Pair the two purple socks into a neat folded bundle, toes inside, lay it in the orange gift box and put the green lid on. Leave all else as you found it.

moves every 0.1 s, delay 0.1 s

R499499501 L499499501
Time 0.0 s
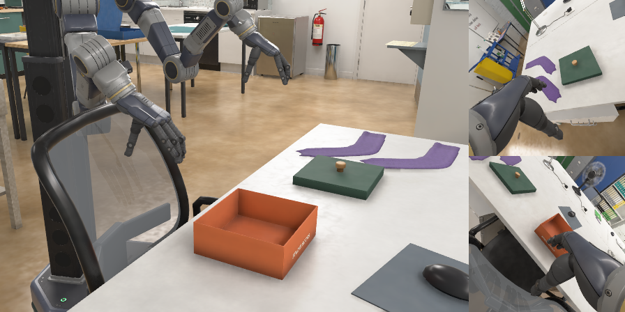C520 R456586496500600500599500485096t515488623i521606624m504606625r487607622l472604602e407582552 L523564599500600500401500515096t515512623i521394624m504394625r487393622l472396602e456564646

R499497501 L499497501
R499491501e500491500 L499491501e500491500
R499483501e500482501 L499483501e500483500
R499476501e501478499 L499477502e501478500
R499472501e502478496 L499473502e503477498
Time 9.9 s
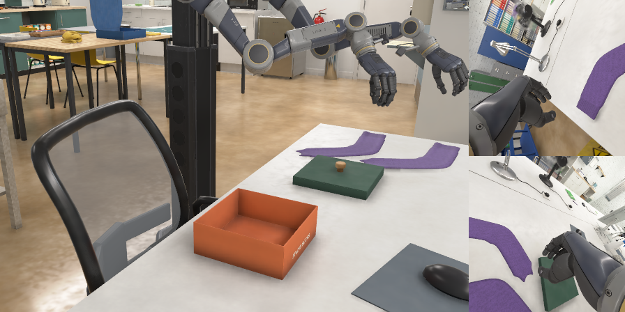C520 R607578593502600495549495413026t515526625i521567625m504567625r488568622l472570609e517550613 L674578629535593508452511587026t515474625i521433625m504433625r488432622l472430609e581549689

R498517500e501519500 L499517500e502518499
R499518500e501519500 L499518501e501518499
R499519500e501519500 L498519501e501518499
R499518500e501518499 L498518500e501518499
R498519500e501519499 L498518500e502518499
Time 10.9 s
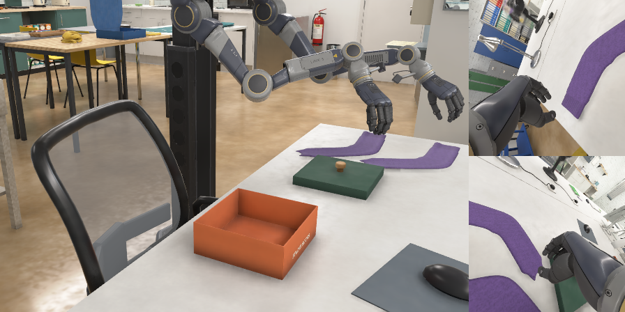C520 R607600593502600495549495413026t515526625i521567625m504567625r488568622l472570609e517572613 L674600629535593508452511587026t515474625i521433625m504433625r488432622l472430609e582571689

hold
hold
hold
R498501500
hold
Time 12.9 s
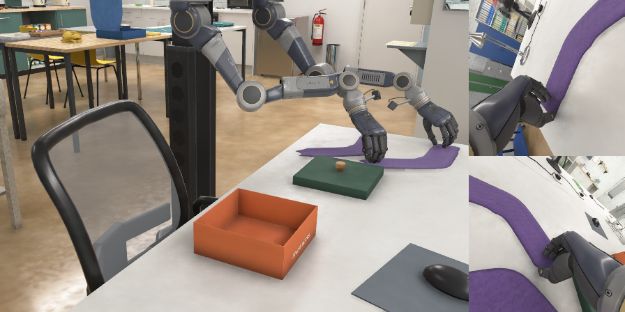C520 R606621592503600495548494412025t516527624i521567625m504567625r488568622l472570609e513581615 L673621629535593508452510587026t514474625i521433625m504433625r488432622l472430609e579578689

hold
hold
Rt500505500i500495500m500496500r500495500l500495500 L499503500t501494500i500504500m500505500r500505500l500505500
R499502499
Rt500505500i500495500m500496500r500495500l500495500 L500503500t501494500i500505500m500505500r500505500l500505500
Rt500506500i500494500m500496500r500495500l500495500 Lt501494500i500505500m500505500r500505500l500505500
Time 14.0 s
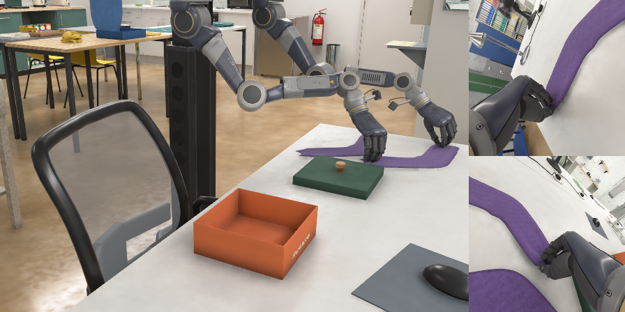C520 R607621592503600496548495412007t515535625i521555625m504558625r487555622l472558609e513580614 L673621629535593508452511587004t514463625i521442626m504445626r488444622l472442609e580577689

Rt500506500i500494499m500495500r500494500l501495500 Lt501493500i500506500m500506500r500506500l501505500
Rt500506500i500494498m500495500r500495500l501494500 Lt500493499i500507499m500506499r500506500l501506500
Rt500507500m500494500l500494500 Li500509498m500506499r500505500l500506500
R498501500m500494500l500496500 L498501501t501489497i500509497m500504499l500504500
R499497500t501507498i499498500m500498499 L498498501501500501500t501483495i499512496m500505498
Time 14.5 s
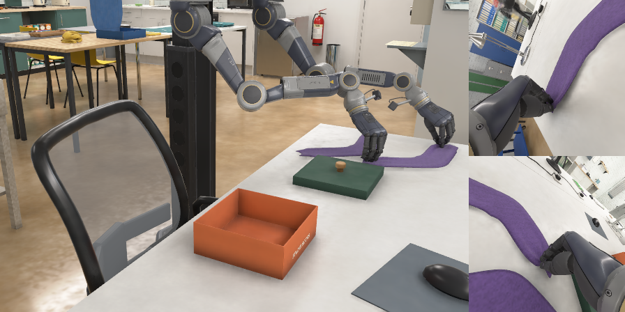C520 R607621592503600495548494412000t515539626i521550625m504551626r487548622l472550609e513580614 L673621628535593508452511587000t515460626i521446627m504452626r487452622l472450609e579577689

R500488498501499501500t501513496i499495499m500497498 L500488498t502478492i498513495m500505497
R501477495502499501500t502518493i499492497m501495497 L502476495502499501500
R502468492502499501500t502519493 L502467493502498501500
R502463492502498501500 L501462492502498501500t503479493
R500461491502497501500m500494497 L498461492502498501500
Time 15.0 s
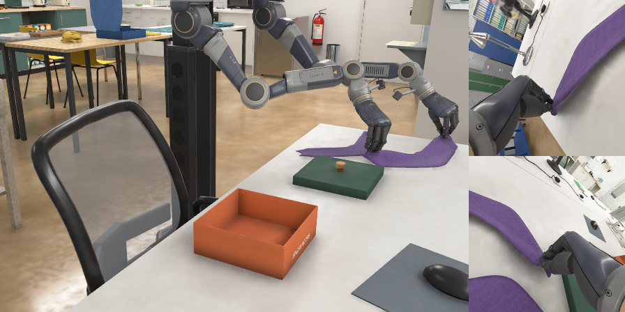C520 R608610590501600498549497413000t515541625i521549625m504552627r487547622l472549609e515578613 L674610626533594511450507587000t514458626i521446627m503454625r487453622l472451609e582574687

R496461491502497501500 L494460493502498501500
R490460491501497501500 L488460495501497501500
R486461491500497500500 L482461497500496500500
R481469493500496500500 L476468500500496500500
R476477495500496500500 L471476504501496500500
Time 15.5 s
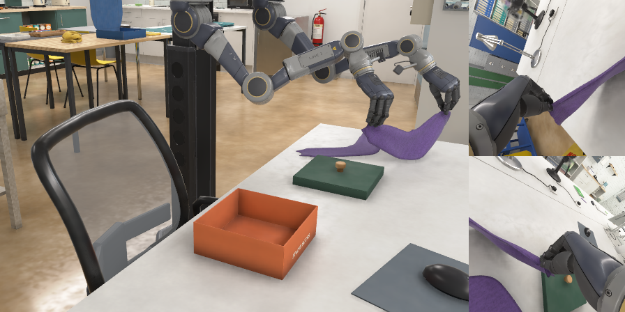C520 R604589585501600500555500416000t515541625i521549625m504552626r487547622l472549609e518573608 L669589624531594514446505584000t514458626i521446627m503454625r487453622l472451609e583569683

R472486497500497500500i499492497e487509491 L466486507501497500500
R469494499500497501500e483512492 L462494510500497500500
R469497501500497501500 L462497511
R471497501500498500500 L465498510500498501500
R478498500 L474499508501498501500
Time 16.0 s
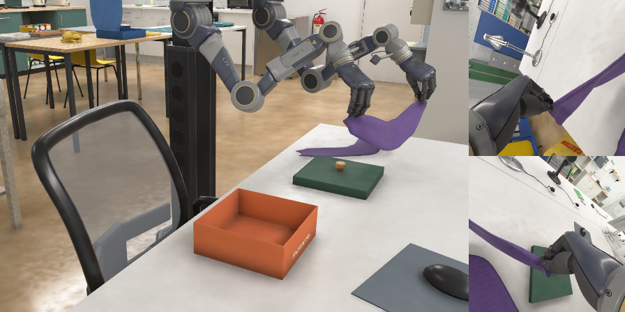C520 R588584584500600500560500420000t515542625i522549625m504552626r487547622l472549609e510578605 L650583628531594516441506581000t514458626i521446627m503454625r487453622l472451609e575579686

R486499500500499500500 L483499505
L492499502500499500500
L497500501
R499499501500500501500
R499499501
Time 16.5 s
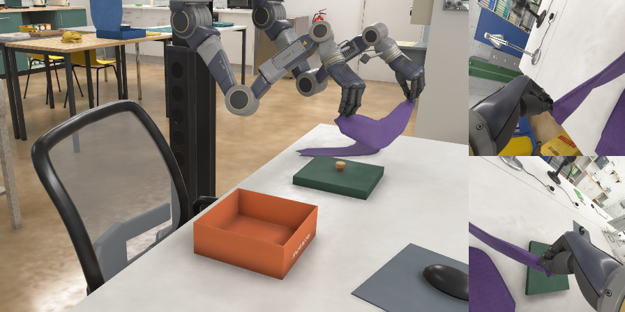C520 R583584584500600500561500420000t515542625i522549625m504552626r487547622l472549609e506582604 L644583630530594517439505579000t514458626i521446627m503454625r487453622l472451609e572583687

hold
hold
hold
L500500500
R500499501
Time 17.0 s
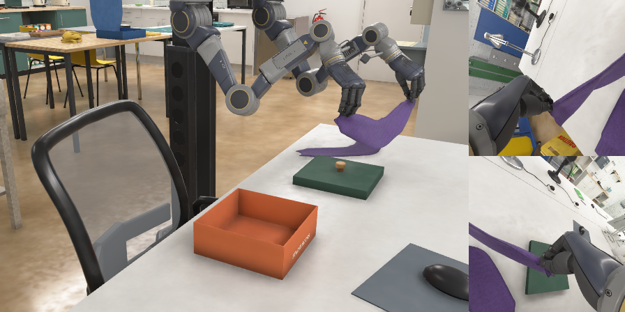C520 R583583584500600500561500421000t515542625i522549625m504552626r487547622l472549609e506581604 L644583630530594517439505579000t514458626i521446627m503454625r487453622l472451609e572583687

hold
hold
L499499501
hold
hold
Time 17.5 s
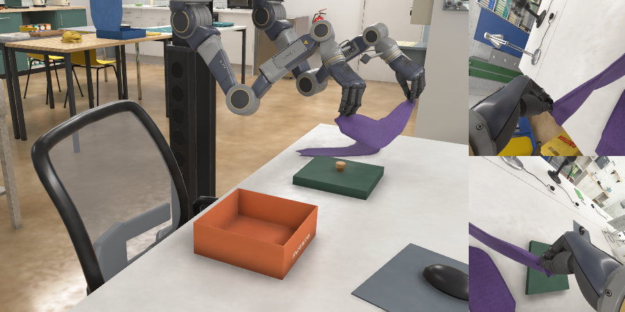C520 R583583584500600500561500421000t515542625i522549625m504552626r487547622l472549609e506581604 L644583630530594517439505579000t514458626i521446627m503454625r487453622l472451609e572582687

hold
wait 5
R498503501 L499503501
R498507502 L498507502
R497513504500500499500 L496512506
R494518507500499499500 L494517509499500499500
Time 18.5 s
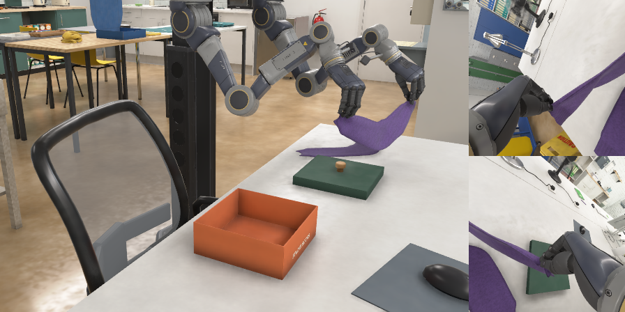C520 R583585585500600500561500421000t515542625i522549625m504552626r487547622l472549609e506582605 L644585631530594517439505579000t514458626i521446627m503454625r487453622l472451609e571583688

R490521511499499499500 L490521513
R487521516498500498500 L487521517498499499500
R485520519497500498500 L485519519497499498500
R483519521497500498500 L483518521498500498500
R483518521498500498500 L482519521498500498500
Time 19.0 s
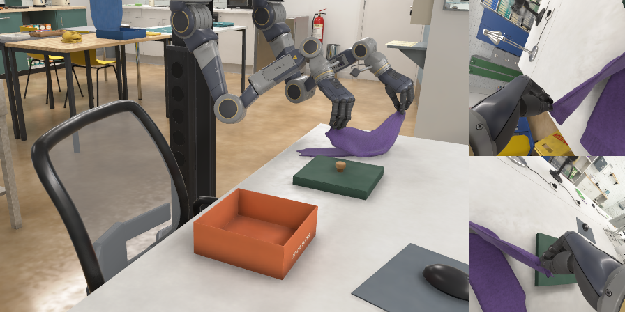C520 R578596591503600497561496421000t515542625i522549625m504552626r487547622l472549609e496590611 L638596638532594514439509579000t514458626i521446627m503454625r487453622l472451609e561592696

R483519521498500498500i498492497 L483519521498500498500
R483519521498500498500 L483519521498500498500
R484519520498500499500 L484519520498500498500
R484519519498500499500 L485519519498500499500
R485520518498500499500 L485519518498500499500
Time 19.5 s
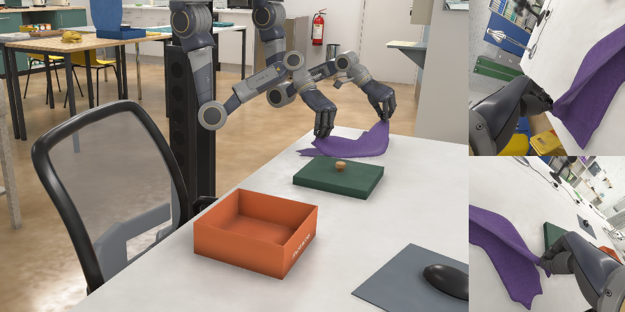C520 R569607603506600493561491421000t514542625i521549625m504552626r487547622l472549609e482598620 L630607649536593510440514578000t514458626i521446627m503454625r487453622l472451609e545599708

R486519518498500498500 L485519517
R487518516 L487519516499500499500
R489516513499500499500 L489516514499500499500
R491513511 L491513511499500499500
R494509507 L494508506
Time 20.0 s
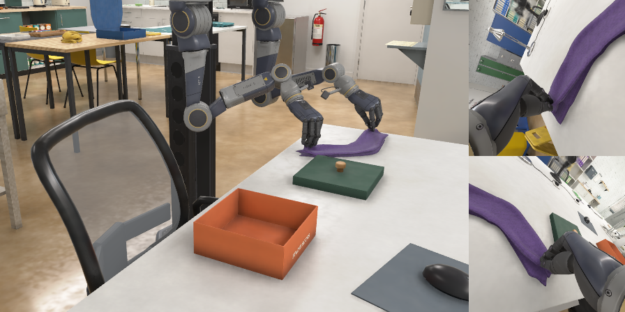C520 R563617612509599490561487422000t514542625i521549625m504552626r487547622l472549609e470601628 L623617658537593508440518578000t514458626i521446627m503454625r487453622l472451609e530601717

R496505503 L497504503
R498502501 L499502502
hold
hold
hold
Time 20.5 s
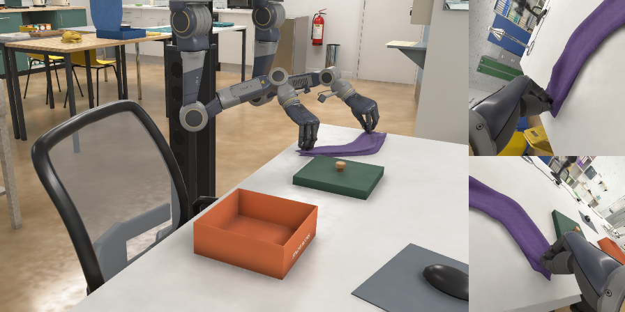C520 R561620614509599490561487422000t514542625i521549625m503552626r487547622l472549609e467601630 L621620660538592507440518578000t514458626i521446627m503454625r487453622l472451609e527601719

hold
Rt502514495i500495498m501497498r500503500l499503500 Lt503484494i500511496m501501499r500497500l499497500
R499500501499500500500t501498499i501511502m500509499r499511501l497513502 L498499501499500499500t502500499i501497500m500490501r499489501l498490501
R498500502t501481500i501523502m500520500r499529502l498526501 L497500502t501517500i500483500m499478502r499478502l498478501
R497500503t501473500i500529500m500524500r499528500l501526500 L497500502t501521499i499478499m500476501r500478500l500477500
R497498504t500476500i499521499m500517500r501519499 L496498503t500524499i499481499m501485500
R496496505501500501500i499512498m500510499r501508498l502509499 L495495505501499501500t500514499m501488499r501492498l501491499
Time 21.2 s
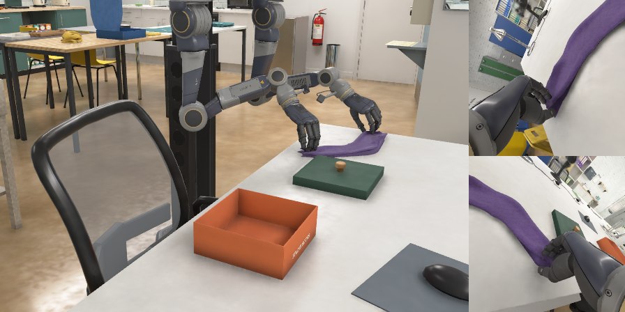C520 R560620615509599489561486422035t515522625i522572627m504573626r486575623l471575611e466601630 L620620661538592506440520578028t515473625i521429626m503432626r487431623l471429610e526601720

R494491506502499502500l501505499 L496489508502499502500r500493499l502494499
R494486507503497503500 L498482511503499503500
R497486504503494503500 L505474518503497503500r500497500
R500487501502489502500 L513469524502495502500l500499500
R502489498501485502500 L519466528500493501500
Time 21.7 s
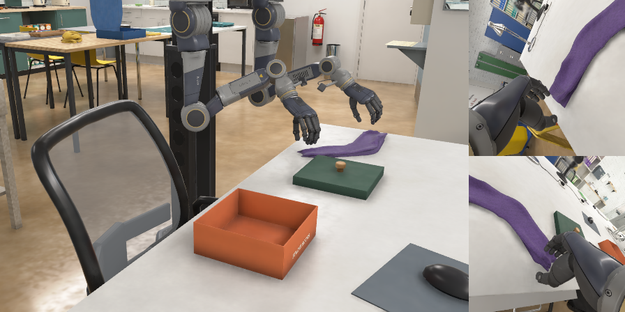C520 R558614617505600494567492426050t515514625i521579625m504580625r487580622l472582609e468601629 L621610668534593512437514576046t515483624i521423626m504423625r487423621l473421609e528601718

R503492496501484501500 L523464531499492501500
R504492495501483501500 L525464531499492501500
R504493495500482501500 L525465531499492500500
R504492495500482500500 L524466530499492500500
R504492496500483500500 L521468527499492500500
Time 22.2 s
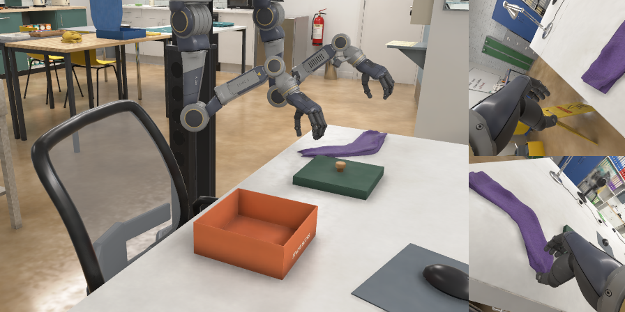C520 R561610615504600496587495451050t515514625i521579625m504580625r487580622l472582609e469601629 L635591685531594515426514565046t515483624i521423626m504423625r487422622l472420609e545599710

R504492496500483501500 L516476520500494500500
R503493496500483501500 L510484513500497500500
R503493495501482501500 L504492507
R504493495501482501500 L500497502500499500500
R504493495500483500500
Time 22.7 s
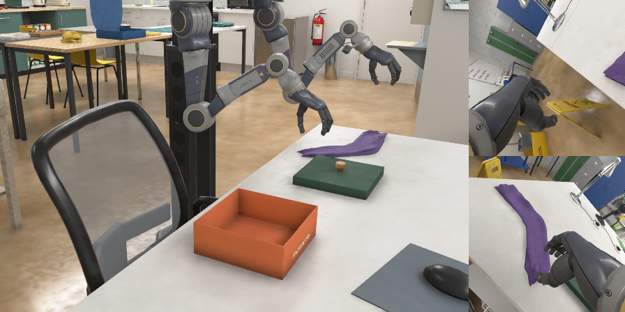C520 R563606613503600498599497483050t515514625i521579625m504580625r487580622l472582609e472600625 L641582693529594516421514560046t515483624i521423626m504423625r487422622l472420609e559595707

R504493495500483501500
R503493495500483501500e512494481
R503493496500485501500
R502495497501489500500
R501496499501493500500
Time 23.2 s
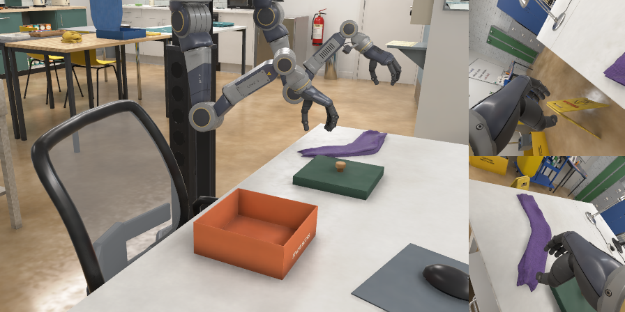C520 R566602610502600499599498514050t515514625i521579625m504580625r487580622l472582609e478598616 L641582693529594516421514559046t515483624i521423626m504423625r487422622l472420609e559595707

R500498500500496500500
hold
hold
hold
R499504500
R499511500
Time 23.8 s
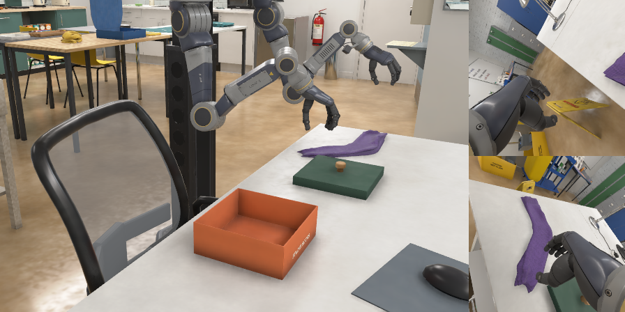C520 R566602610502600500598498519050t515514625i521579625m504580625r487580622l472582609e480597614 L641582693529594516421514559046t515483624i521423626m504423625r487422622l472420609e559595707

R499519500
R499526500
R499529500
R499528500500500500500
R498522500
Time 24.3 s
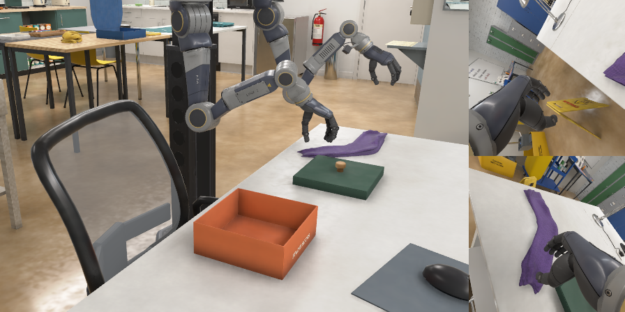C520 R566613610502600500598498519050t515514625i521579625m504580625r487580622l472582609e475599620 L641582693529594516421514559046t515483624i521423626m504423625r487422622l472420609e559595707

R498515500
R499509500
R499505500
R499503500
hold
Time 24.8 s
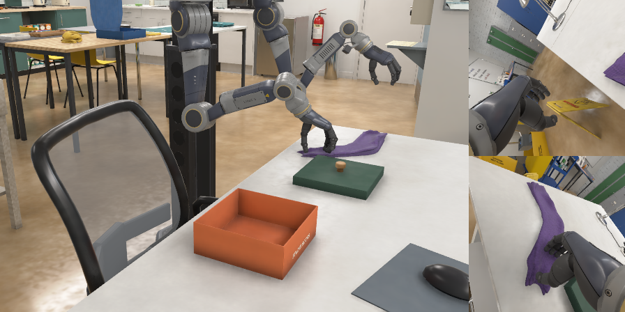C520 R566621610502600500598498519050t515514625i521579625m504579625r487580622l472582609e472600623 L641582693529594516421514559046t515483624i521423626m504423625r487422622l472420609e559595707

Rm501500500
hold
Rt500506500i500496500m500496500r500496500l500496500
Ri500495500r500495500
R500503501t500505500i500495500m500495500r500495500l500496500
R501503501t500505500i500495500m500495500r500495500l500495500
R502503501t500505500i500495500r500495500
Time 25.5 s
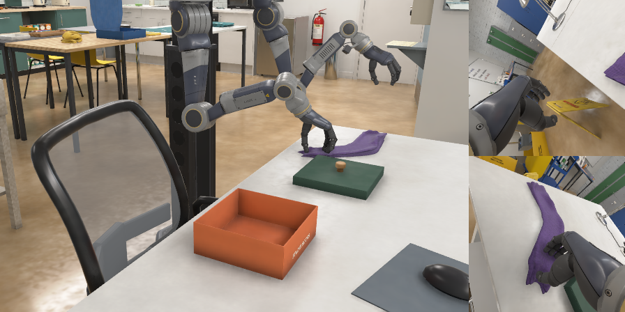C520 R566621610502600500598498519045t515516625i521576625m504576625r487575622l472578609e472600622 L641582693529594516421514559046t515483624i521423626m504423625r487422622l472420609e559595707

R502503501i500495500m500496500r500495500l500495500
R502503501t500506500i500495500m500496501r500495500l500495500
R502503501501500500500t500506500i500495500m500496501r500495500l500495500
R502503501t500507500i500495500m500495500r500495500l500495500
R502503501t501507500i500494500m500494500r500495500l500495500
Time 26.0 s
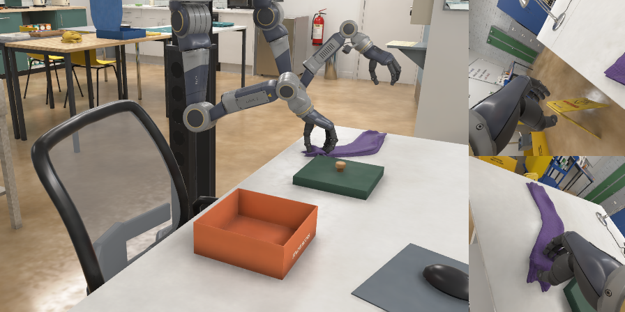C520 R568621610502600500598498519034t514520625i521569626m504569626r487568622l472570609e473599621 L641582693529594516421514559046t515483624i521423626m504423625r487422622l472420609e559595707

R502503501t501508500i500494500m500495500r500494500l500494500
R502503501t501508499i500494500m500495500r500494500l500494500
R502504502t500508499i500494500m500495500r500494500l501494500
R502504502t500507500i500494500m500495500r500494500l501494500
R501503501t500506500i500494500m500495500r500494500l500494500
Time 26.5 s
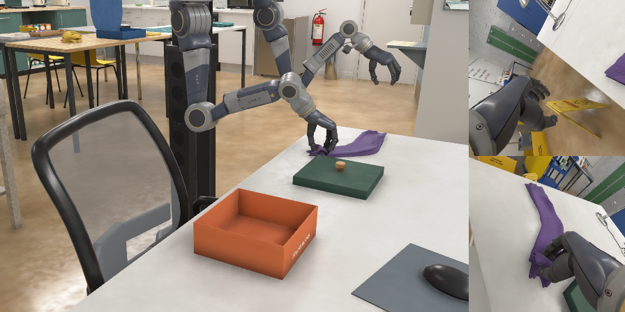C520 R570621610502600500598498519018t515528625i521561626m504561625r487559622l472561609e475599620 L641582693529594516421514559046t515483624i521423626m504423625r487422622l472420609e559595707

R501503501t500506500i500493500m500495500r500494500l500495500
R501504502t500508499i500493499m500495500r500494500l500494500
R502504502t500508499i500492499m500495500r500494499l500494500
R502504501t500504499i500493498m500494500l500494500
R501504501m500494500
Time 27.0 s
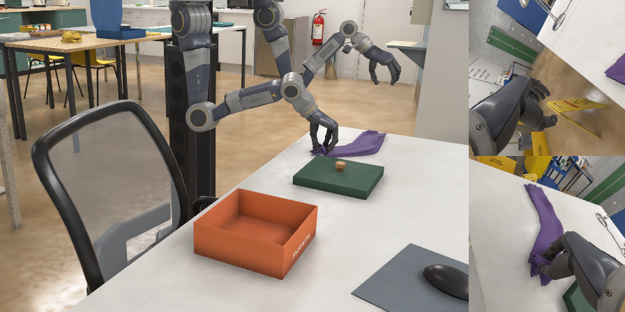C520 R571621611502600500598498519007t515532626i521553626m504555626r487550622l472552610e476599619 L641582693529594516421514559046t515483624i521423626m504423625r487422622l472420609e559595707

R501504501m500494499
R501503501t501512497m500498498
R501500501500499501500t501520495i499494498m500497498
R503491502500498501500t502527491i499490496m501496497
R506481502500496502500t502527491i498488495m501494497
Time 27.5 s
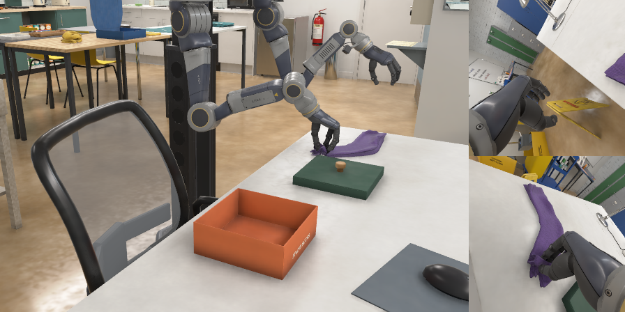C520 R572620611501600500598499519005t515531625i521551626m504551626r487548621l472548610e477598618 L641582693529594516421514559046t515483624i521423626m504423625r487422622l472420609e559595707

R509472502499495502500 L499499501
R511469503499494503500
R516471504499492503500i500486495
R523475505499490503500
R528480507499488503500t502525491i499485494m500492496
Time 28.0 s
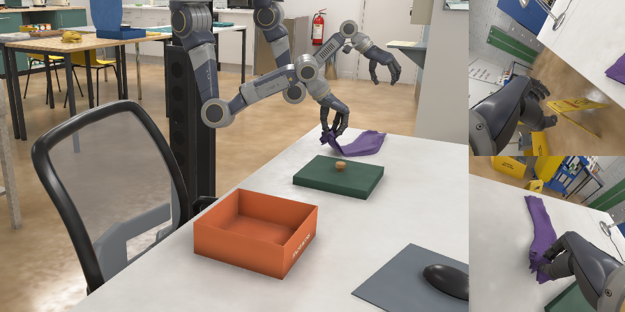C520 R579607612496600499595504530003t515534625i520553626m504552626r487548621l472548610e490592609 L641582693529594516421514559046t515483624i521423626m504423625r487422622l472420609e559595707

R530484508499487504500
R529490512498487504500
R528497516498486503500i499485494
R526506519497486503500
R523512520497487504500
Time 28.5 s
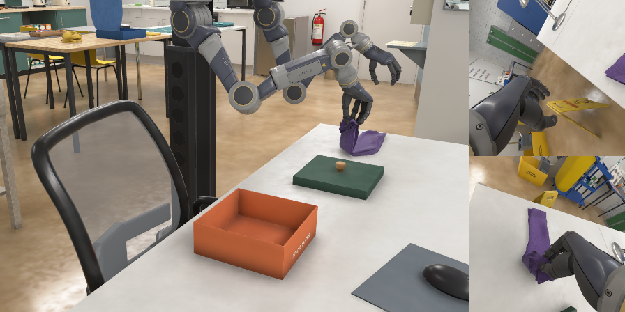C520 R595600618489599494584512552003t516535625i520553626m503552626r487548621l472548610e510578603 L641582693529594516421514559046t515483624i521423626m504423625r487422622l472420609e559595707

R517517517498490503500
R513520514498492501500
R510522512498493501500
R508521510498494501500
R506517508499496500500
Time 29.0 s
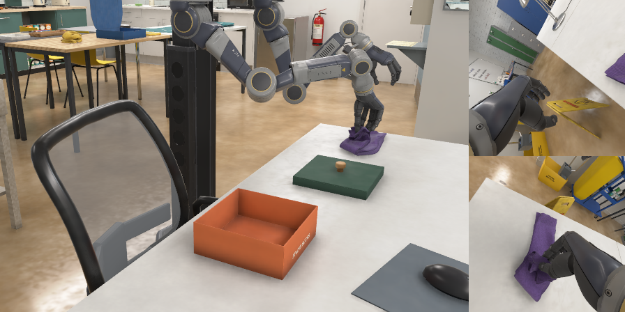C520 R605610626485598487572520567002t517535625i520553626m503551626r487548621l472548610e520570608 L641582693529594516421514559046t515483624i521423626m504423625r487422622l472420609e559595707

R504511506500497500500m501493497
R501504502
R499500500
hold
hold
